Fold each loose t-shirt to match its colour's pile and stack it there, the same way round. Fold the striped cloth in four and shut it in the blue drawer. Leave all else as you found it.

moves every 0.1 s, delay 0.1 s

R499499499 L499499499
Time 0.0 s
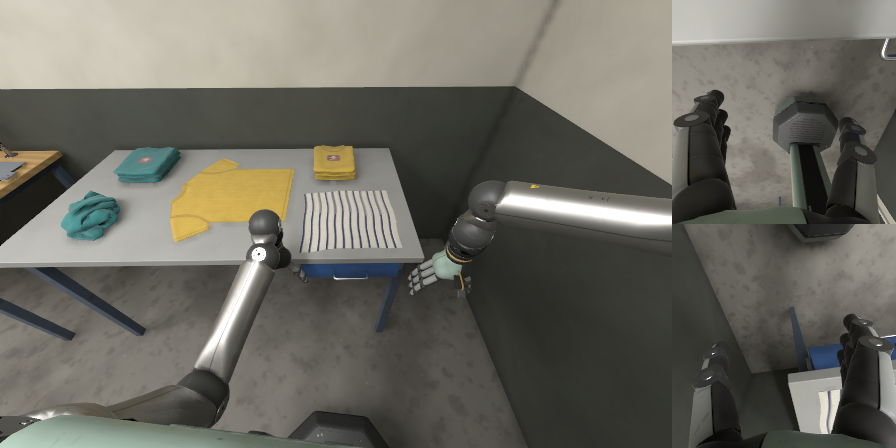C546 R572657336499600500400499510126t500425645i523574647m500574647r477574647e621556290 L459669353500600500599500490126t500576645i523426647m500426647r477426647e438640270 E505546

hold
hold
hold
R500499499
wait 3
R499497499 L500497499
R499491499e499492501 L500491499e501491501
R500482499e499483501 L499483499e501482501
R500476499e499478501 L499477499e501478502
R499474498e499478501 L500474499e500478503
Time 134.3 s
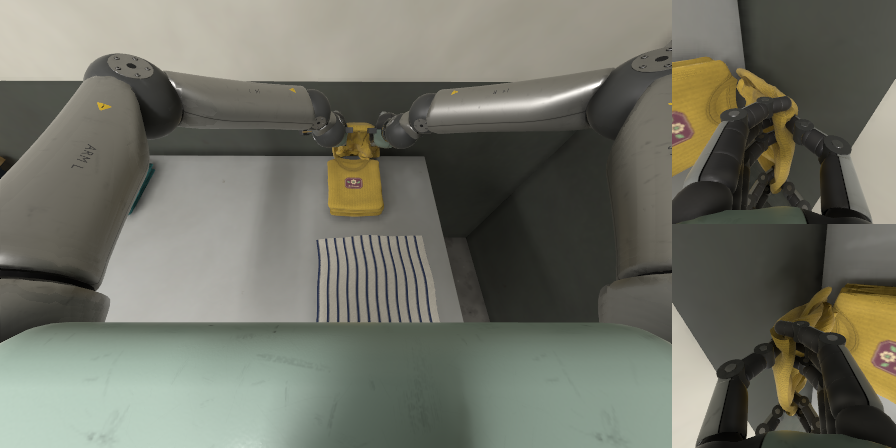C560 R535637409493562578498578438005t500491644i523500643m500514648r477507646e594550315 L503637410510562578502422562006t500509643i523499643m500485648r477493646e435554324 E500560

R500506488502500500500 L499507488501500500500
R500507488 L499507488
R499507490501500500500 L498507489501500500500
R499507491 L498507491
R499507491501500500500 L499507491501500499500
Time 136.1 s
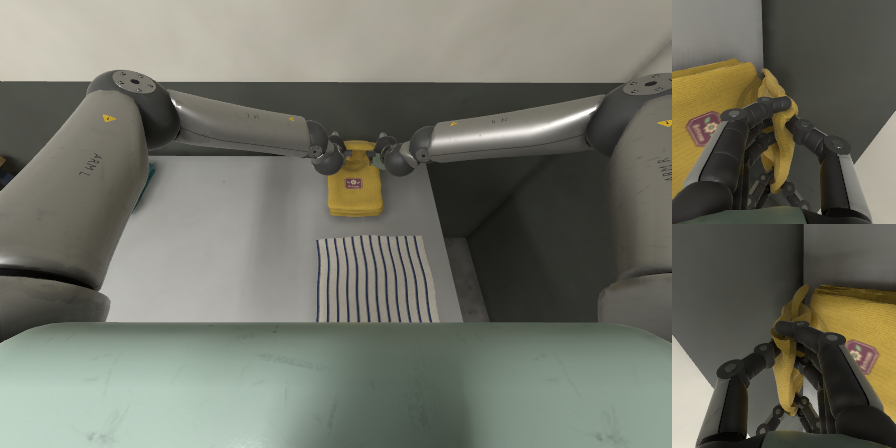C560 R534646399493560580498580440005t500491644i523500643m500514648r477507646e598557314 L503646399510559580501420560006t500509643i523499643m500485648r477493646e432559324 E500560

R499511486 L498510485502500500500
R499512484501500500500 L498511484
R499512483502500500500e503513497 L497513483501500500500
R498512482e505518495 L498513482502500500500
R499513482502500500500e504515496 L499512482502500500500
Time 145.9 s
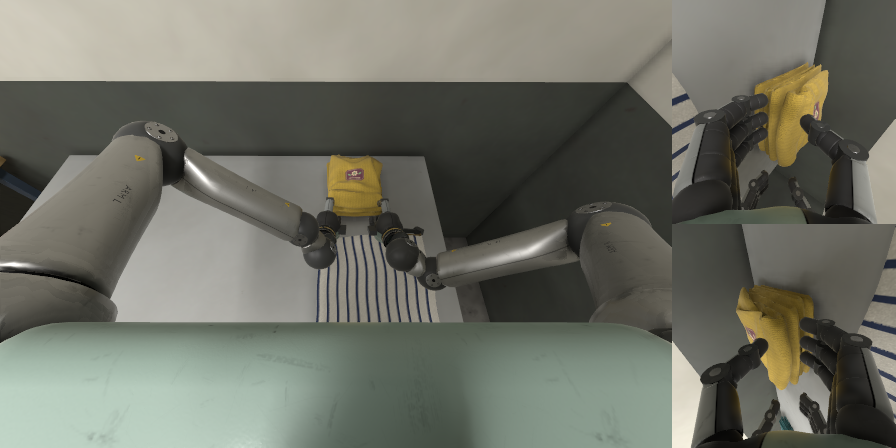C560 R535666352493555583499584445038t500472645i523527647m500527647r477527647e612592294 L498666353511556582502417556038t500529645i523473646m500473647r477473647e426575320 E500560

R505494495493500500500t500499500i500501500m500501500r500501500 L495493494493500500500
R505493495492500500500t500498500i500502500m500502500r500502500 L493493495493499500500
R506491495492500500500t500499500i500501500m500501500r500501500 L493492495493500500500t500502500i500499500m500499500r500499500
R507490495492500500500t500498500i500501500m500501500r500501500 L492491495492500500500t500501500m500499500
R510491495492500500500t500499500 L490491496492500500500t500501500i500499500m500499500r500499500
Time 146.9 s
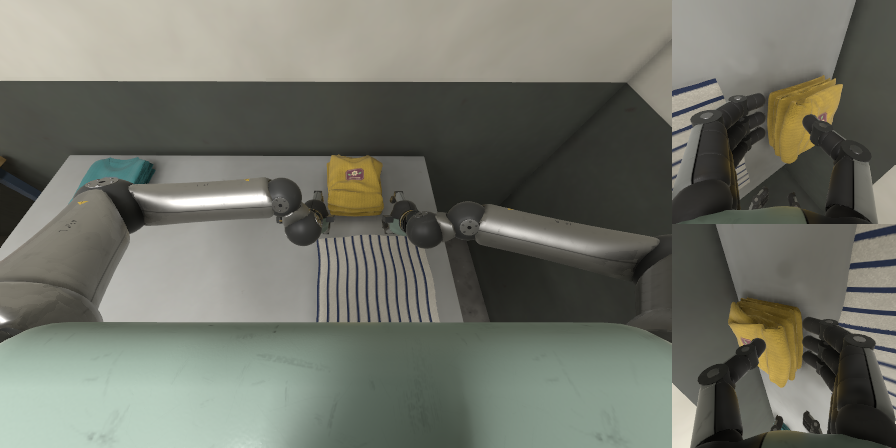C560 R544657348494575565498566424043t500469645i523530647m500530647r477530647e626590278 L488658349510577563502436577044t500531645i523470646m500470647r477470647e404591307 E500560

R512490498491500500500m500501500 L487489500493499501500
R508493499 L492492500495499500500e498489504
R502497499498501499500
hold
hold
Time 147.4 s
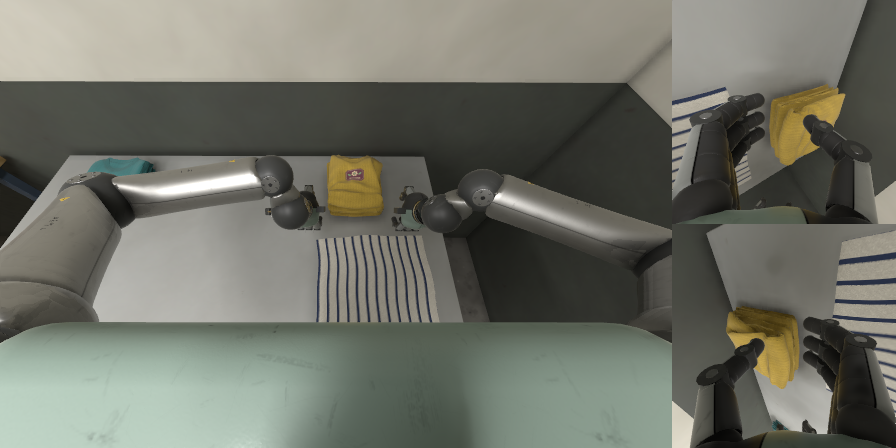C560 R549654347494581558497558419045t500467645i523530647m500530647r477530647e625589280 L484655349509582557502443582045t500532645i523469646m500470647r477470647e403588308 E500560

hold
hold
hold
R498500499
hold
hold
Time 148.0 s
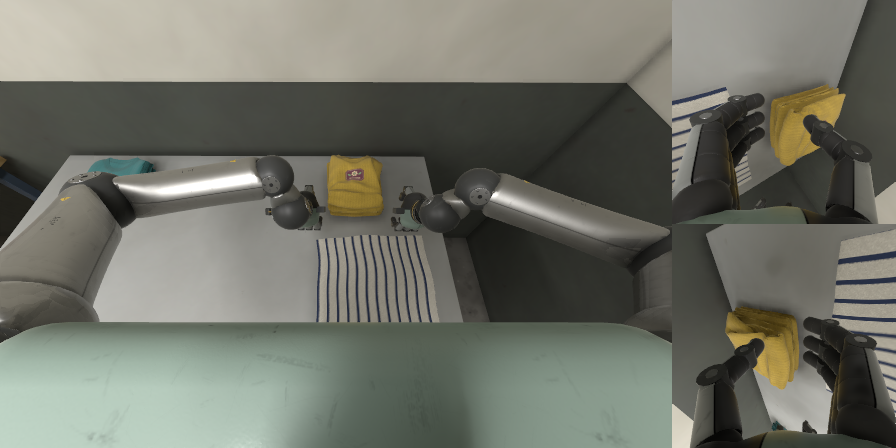C560 R549654347495581558498558418046t500467645i523530647m500530647r477530647e625589281 L484655349509582557502443582045t500532645i523469646m500469647r477470647e403588308 E500560

hold
R498497498497499500500 L489495496496500501500t500501500i500499500m500499500r500499500e494488503
R498495498494500499500i500501500m500501500r500501500 L478492494492500502500e487476504
R497494498492501499500e488491523 L471490494490500502500e482467503
R496494497491501499500e487484526 L467490494488499502500t500501500i500499500m500499500r500499500e479463501
R495493496490501498500t500499500m500501500r500501500e486482527 L463489493486499502500t500501500e477461497
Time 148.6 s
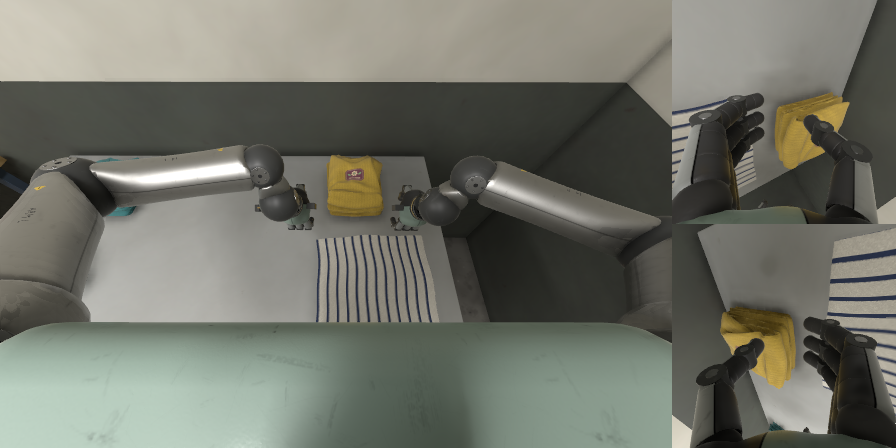C560 R548653347495586550498550413046t500467645i523531647m500531647r477531647e621585289 L474652347507588547503453588046t500533645i523469646m500469647r477469647e396575309 E500560

R494493494489501498500e484482527 L460489492485499502500t500502500i500499500m500499500r500499500e477461492
R493494493488501498500i500501500m500501500e483479527 L458490492484499503500i500499500m500499500r500499500e478460490
R491495492487501498500e482474527 L456493492484499503500e482461490
R490496493487501498500t500499500i500502500m500501500r500501500e482472525 L455495493486499502500e482466487
R489497492487500498500e481475522 L454497493489500501500e480479482
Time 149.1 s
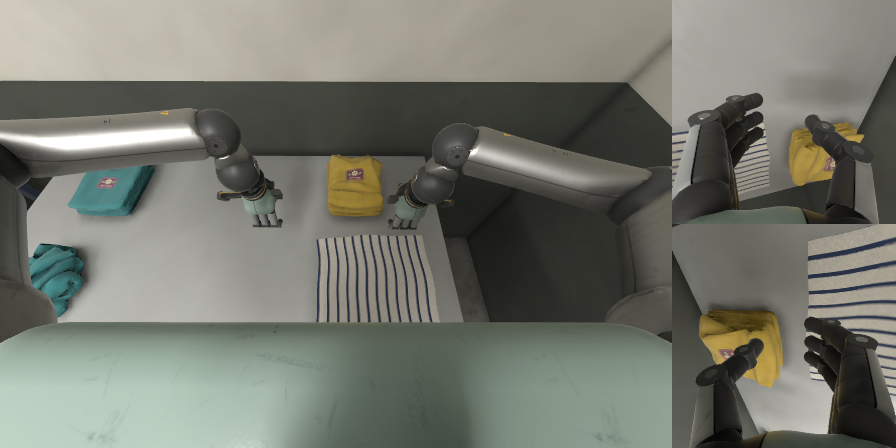C560 R544650343499595530498530405048t500467645i523532647m500532647r477532647e613572302 L451647343501598521503479598049t500534645i523468646m500468647r477468647e384554303 E500560

R488498491488500499500e482481518 L456499493491500501500
R486498490488501500500e481486516 L457500492492500501500
R484499490489500500500e480489515 L461499493493500500500
R483499490490500500500e481487514 L464498495494500500500
R484499491491500500500e481486513 L469499495495500500500e492495489
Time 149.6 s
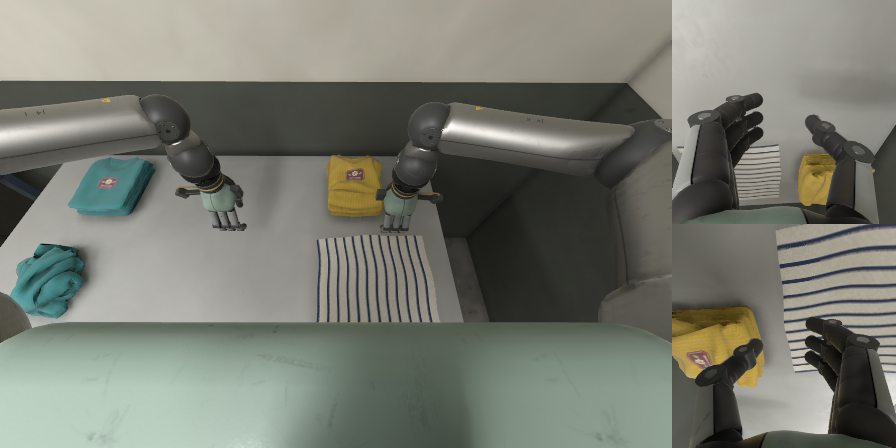C560 R537650338500600509498509400049t500466645i523533647m500533647r477532647e603564311 L428647339501600505503495600049t500534645i523468646m500468647r477468647e373552292 E500560

R487499493493500500500e484488510 L475499496496500501500e496492494
R493500495496500501500e491493506 L486499498498500501500e498494499
L497499498499500500500e501497501
R501499499
hold
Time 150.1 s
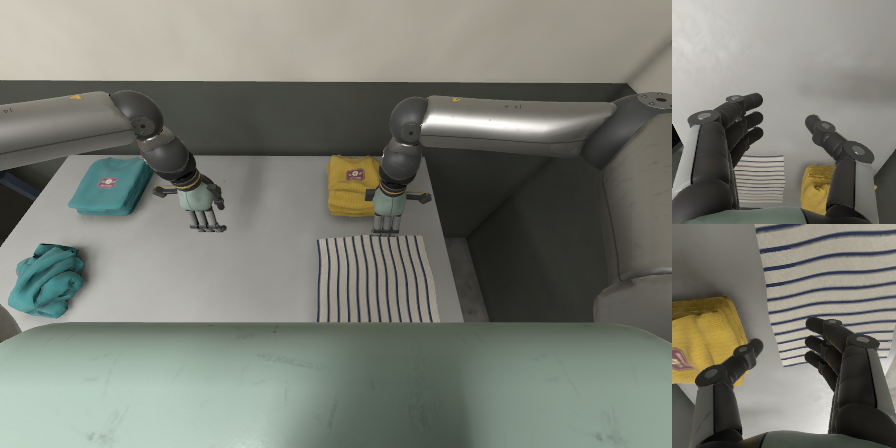C560 R532650335500600500497500400049t500466645i523533647m500533647r477532647e599560314 L420647338501600500503500600049t500534645i523468646m500468647r477468647e372549289 E500560

hold
hold
R501499499
R502499499
hold
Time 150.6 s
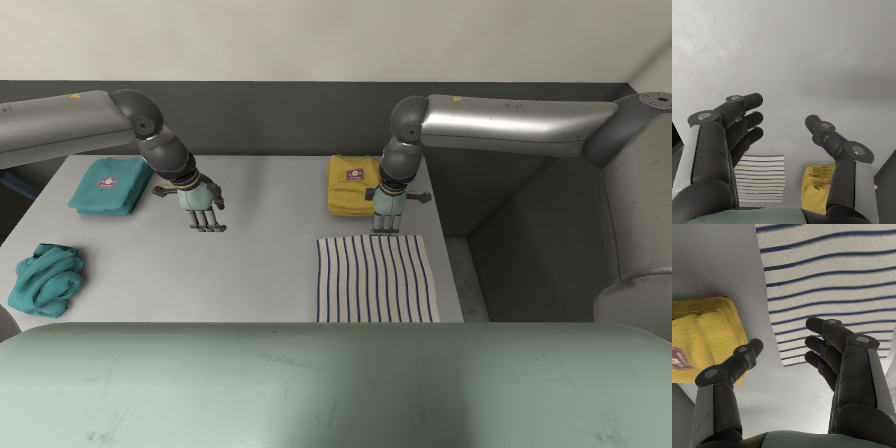C560 R532650335500600500498500400049t500466645i523533647m500533647r477532647e599560313 L420647338500600500503500600049t500534645i523468646m500468647r477468647e372549289 E500560

hold
hold
L500499499 B500501500
B499505500
B499511500
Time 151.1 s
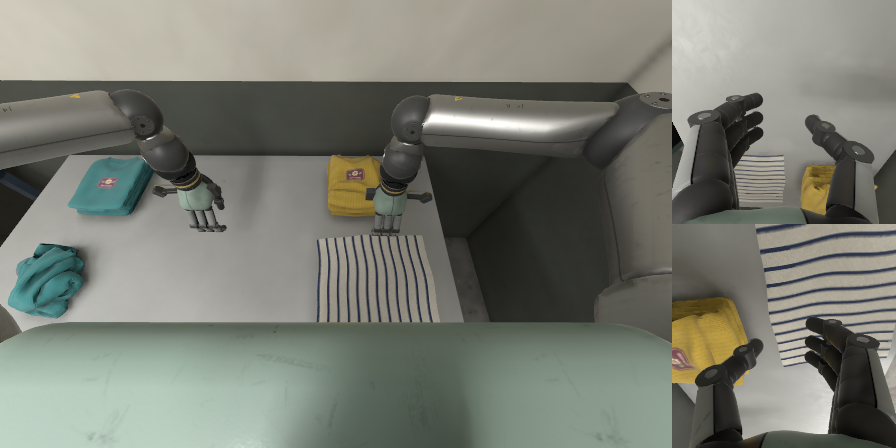C560 R532650335499600500498500400049t500466645i523533647m500533647r477532647e599560313 L419647338500600500503500600049t500534645i523468646m500468647r477468647e371549289 E500560

B498517500
B497523500
B496528500
B496533499
B495537499
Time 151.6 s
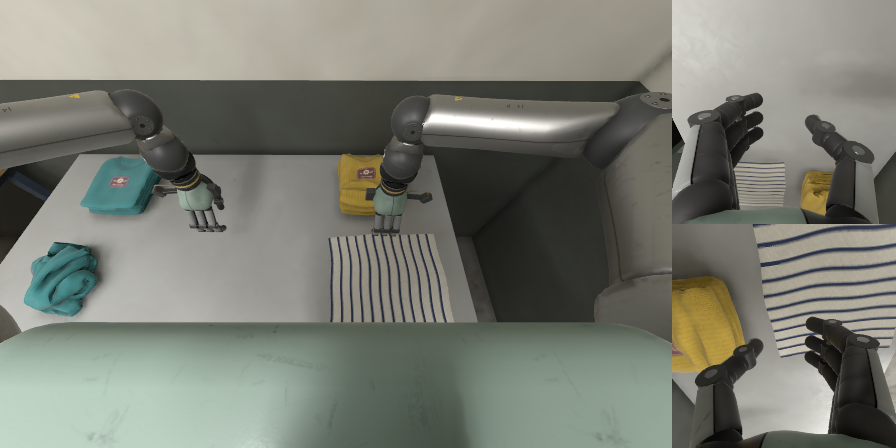C560 R532650335499600500498500400049t500466645i523533647m500533647r477532647e599560313 L419647338500600500503500600049t500534645i523468646m500468647r477468647e371549289 E500560

B494542500
B494547500
B494551499
B493554499
B492558500
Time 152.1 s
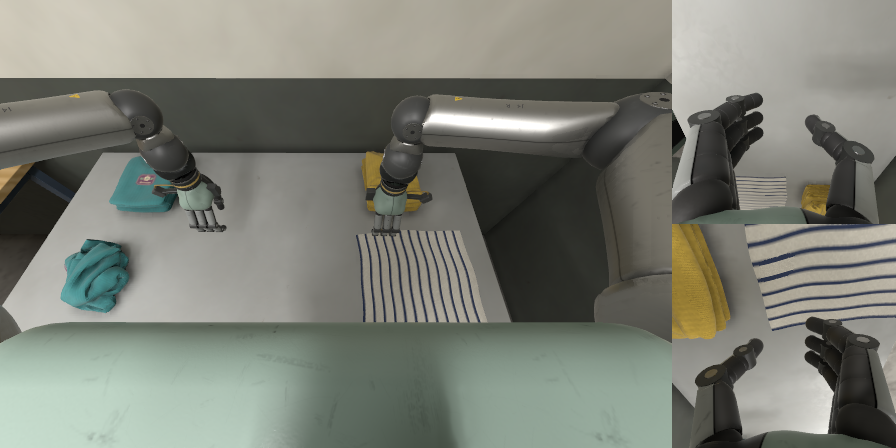C560 R532650335499600500498500400049t500466645i523533647m500533647r477532647e599560313 L419647338500600500503500600049t500534645i523468646m500468647r477468647e371549289 E500560

B492561500
B492564500
B492565499
B491567499
B491568499
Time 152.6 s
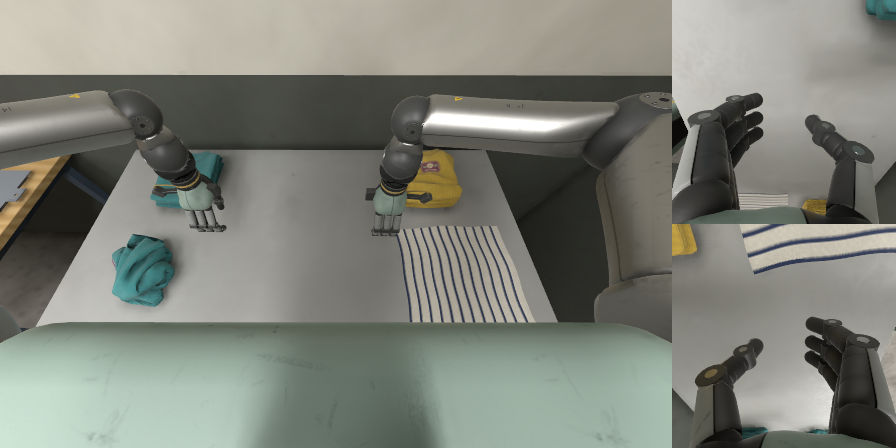C560 R532650335499600500498500400049t500466645i523533647m500533647r477532647e599560313 L419647338500600500503500600049t500534645i523468646m500468647r477468647e372549289 E500560

B491569500
B491570500
B491570499
B491569499
B491568500
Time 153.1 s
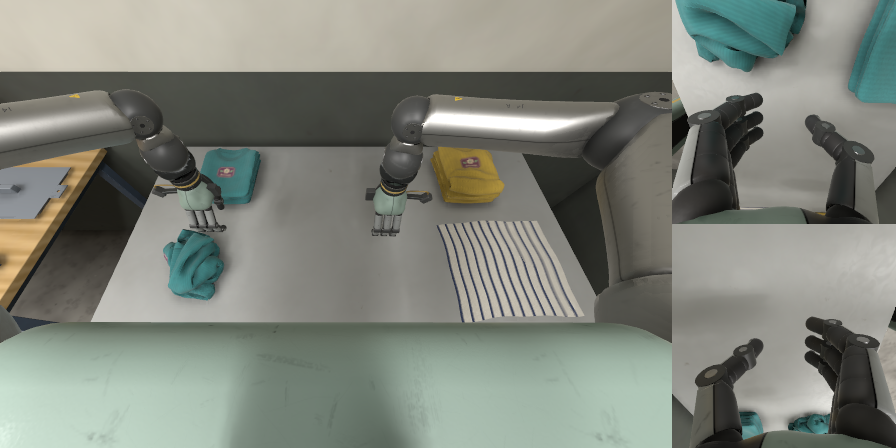C560 R532650336499600500498500400049t500466645i523533647m500533647r477532647e599560313 L419647338500600500503500600049t500534645i523468646m500468647r477468647e372549289 E500560

B491565500
B492563499
B492561499
B492558500
B493555500
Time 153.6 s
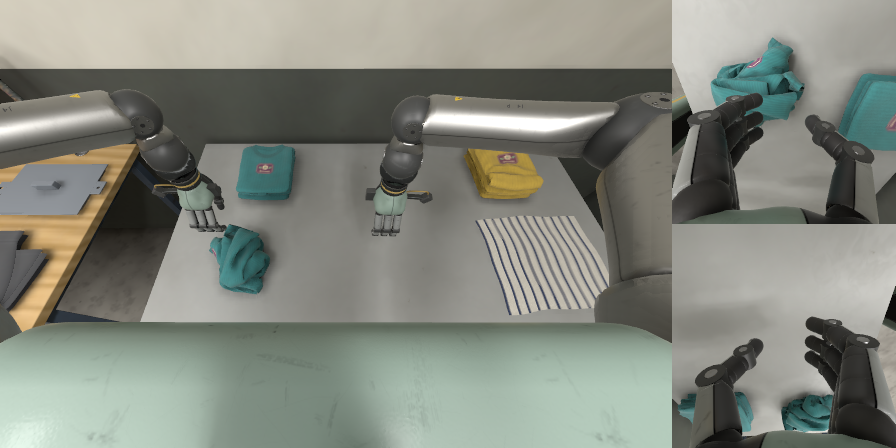C560 R532650336500600500498500400049t500466645i523533647m500533647r477532647e600560313 L420647338500600500503500600049t500534645i523468646m500468647r477468647e372549289 E500560

B494551499
B494546499
B494542500
B495538500
B496532500
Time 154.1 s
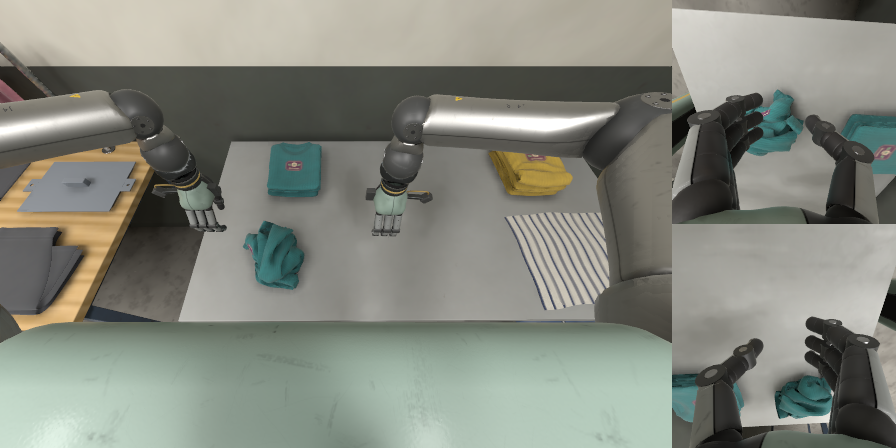C560 R533650336500600500498500400049t500466645i523533647m500533647r477532647e600560313 L420647338500600500503500600049t500534645i523468646m500468647r477468647e372549289 E500560

B497527500
B497522500
B498516499
B498511500
hold
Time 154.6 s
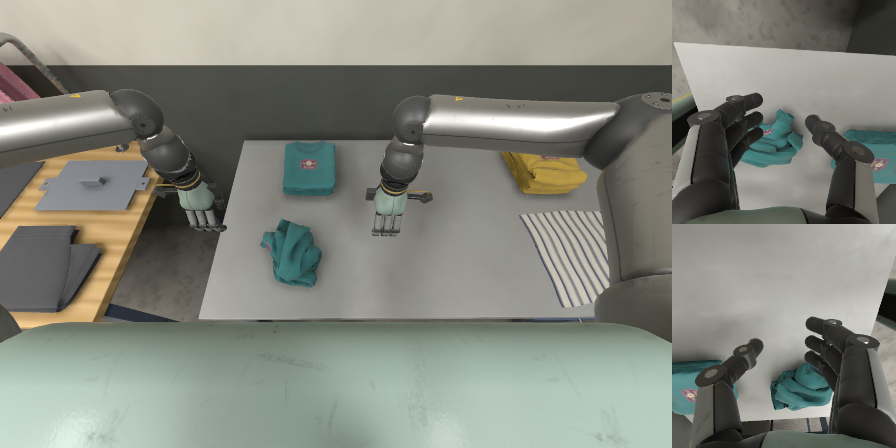C560 R533650336500600500498500400049t500466645i523533647m500533647r477532647e600560313 L420647338500600500503500600049t500534645i523468646m500468647r477468647e372549289 E500560

hold
hold
hold
hold
hold
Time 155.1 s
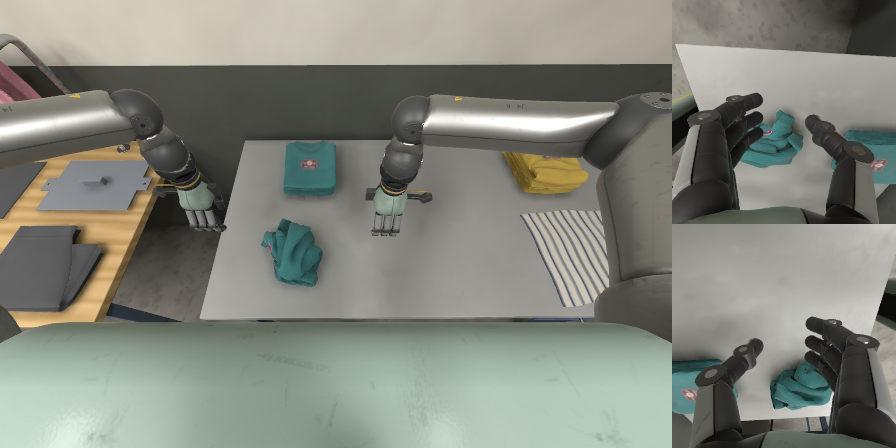C560 R532650336499600500498500400049t500466645i523533647m500533647r477532647e599560313 L419647338500600500503500600049t500534645i523468646m500468647r477468647e371549289 E500560

hold
hold
hold
R497500500500498500500t500498500m500501500r500502500 L505499498500504500500i500499500m500499500r500499500
R491501500500496500500t500499500r500501500e489495506 L508499497500508500500t500501500
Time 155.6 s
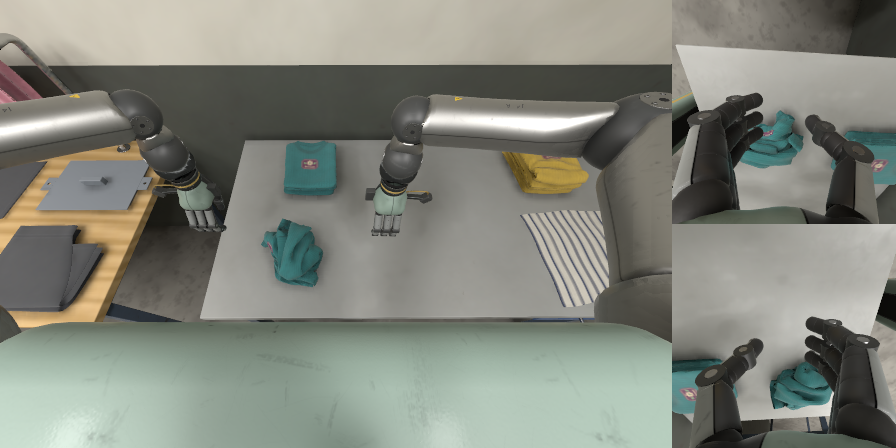C560 R531650336500600500499500400049t500466645i523533647m500533647r477533647e598560314 L420647338500600500506500600049t500534645i523467646m500468647r477468647e372549290 E500560

R488502501500495500500t500497500i500502500m500502500r500502500e486493507 L509499497500510500500
R488501501500495500500t500499500i500501500m500501500e487492506 L510499497500511500500i500499500m500499500r500499500
R487501501500495500500t500497500i500503500m500503500r500503500e483490508 L512499496500512500500
R487503501500494500500t500499500i500501500m500501500r500501500e481488509 L513500495500513500500t500501500i500499500m500499500r500499500
R486503502500493500500t500496500i500504500m500504500r500503500e481488508 L513500496500514500500m500499500r500499500
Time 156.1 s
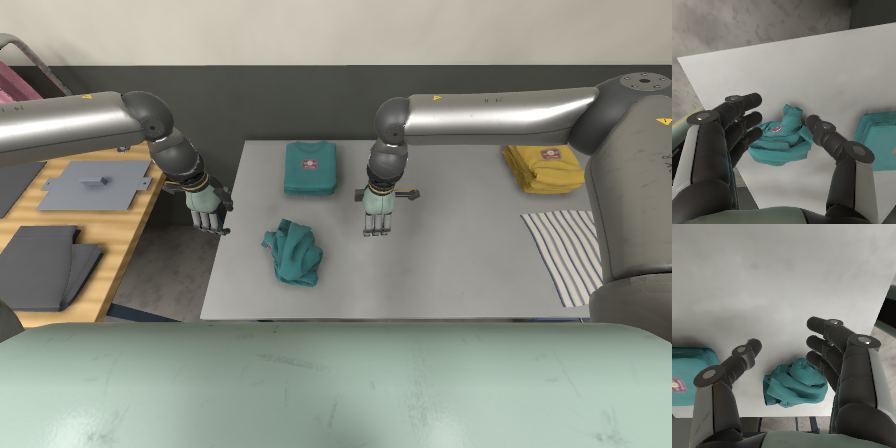C560 R524651337500600500509500400054t500464645i523535647m500535647r477535647e590554318 L426647337500600500527500596051t500535645i523466646m500466647r477467647e374548292 E500560

R485502502500493500500t500499500i500501500m500501500r500501500e482488508 L514500496501515500500t500502500i500499500m500499500r500499500
R485503501501493500500t500496500i500504500m500504500r500504500e481492506 L514500495500516500500i500499500m500499500r500499500
R485503502501492500500t500499500i500501500m500501500r500501500e484498506 L514499496500517500500i500498500m500498500r500498500
R485504502500492500500t500495500i500504500m500504500r500504500 L515500497500517500500
R485504501500492500500t500498500i500501500m500501500r500501500 L516500497500517500500t500501500
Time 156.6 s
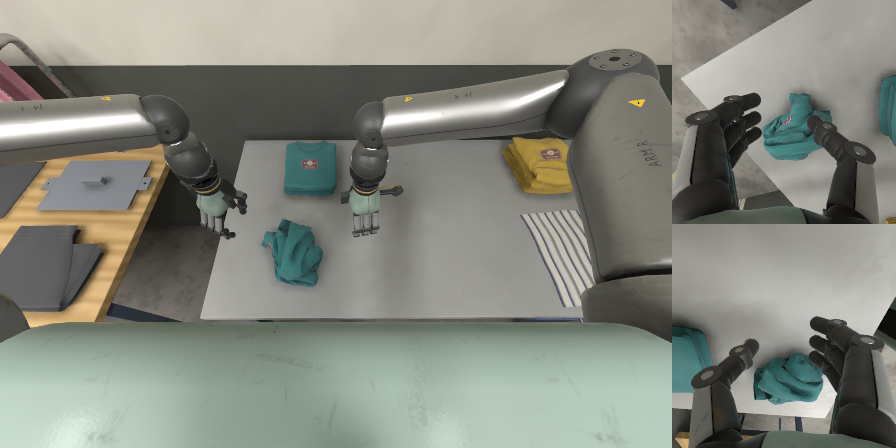C560 R516653339500600500523500403060t500461645i523538647m500538647r477538647e580552321 L433648335500600500555500584054t500537645i523465646m500465646r477465647e378548296 E500560

R486504502500491501500t500495500i500504500m500504500r500504500 L516501497500518500500
R487504502500491501500i500504500m500504500r500504500 L515501497501518500500
R488504501501492502500 L515500497501518500500
R488504501501492503500 L515500497500518500500
R489505501501492503500 L515501497500518500500
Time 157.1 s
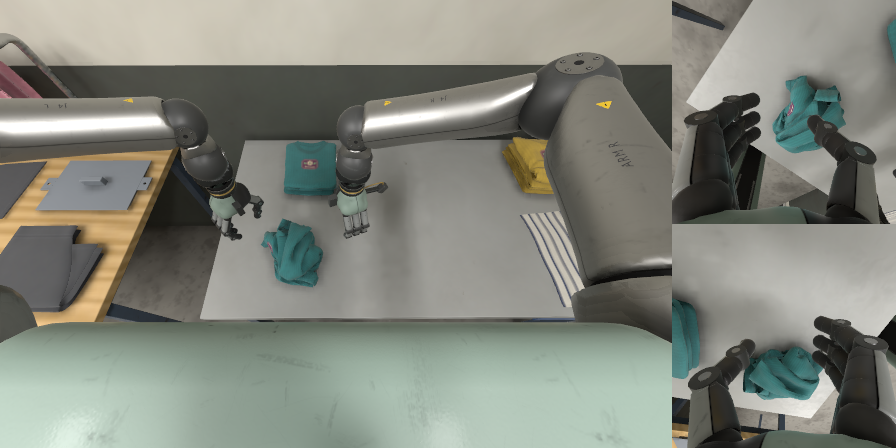C560 R508656340498600500538501408069t500456645i523543647m500542647r477542647e574553322 L441649334500600500580500560055t500537645i523465646m500464646r477464647e382548301 E500560

R489505501501493503500 L514502498500517500500
R490504501501493503500 L514502498500517500500
R490504501501492503500 L513502498500516500500e510496509
R491505501500493503500 L512502497500516500500e509496508
R493505501500494503500 L512501498500515500500
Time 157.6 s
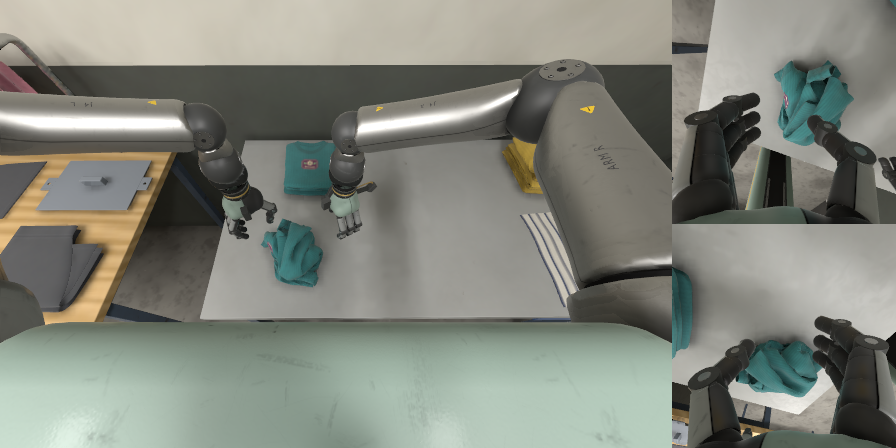C560 R502659341493600500551504414069t500456645i523543647m500543647r477543647e571556322 L448651333500600500595500532055t500537645i523465646m500464646r477464647e387547305 E500560

R494504500501494503500 L511501498500514500500
R494504500501494503500 L510502498500514500500
R494504500501494503500 L509502498500513500500
R496503500500495502500 L509501499500511500500
R497502500500496502500 L508501499500510500500
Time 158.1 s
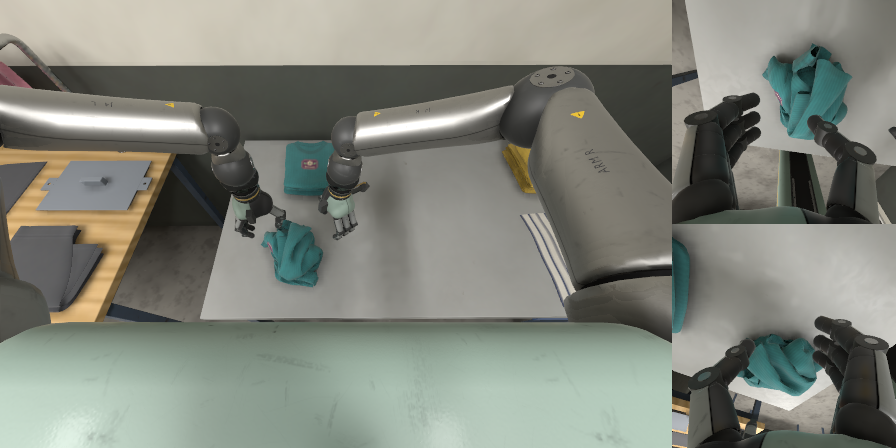C560 R498662342488599500560508420069t500456645i523543647m500543647r477543647e571557322 L453652333500600500600500507055t500537645i523465646m500464646r477464647e392547308 E500560

R497502500501496502500 L507501499500509500500
hold
R500500499 L502500498
hold
L500499499
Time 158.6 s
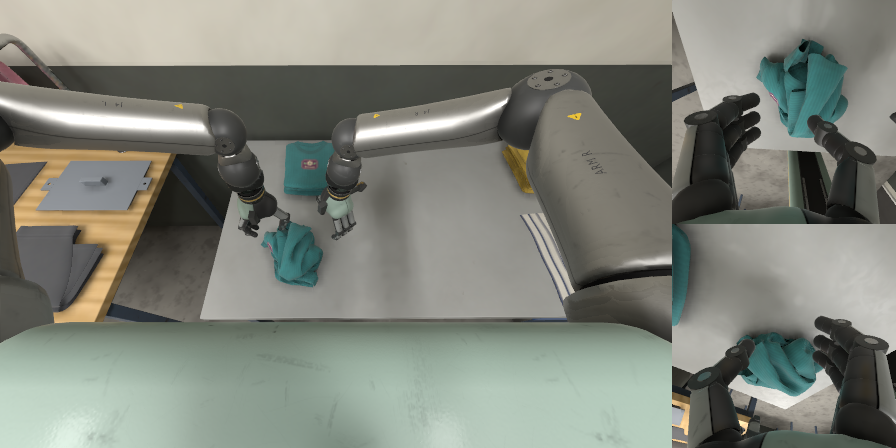C560 R497663342486599500562509422069t500456645i523543647m500543647r477543647e571558322 L454653333500600500600500499055t500537645i523465646m500464646r477464647e393548309 E500560

hold
R501499499499503501500
R501499499498506502500t500501500i500499500m500499500r500499500 L501499499500501500500
R501499499497508502500t500503500m500498500
R501500499497508502500t500501500m500499500
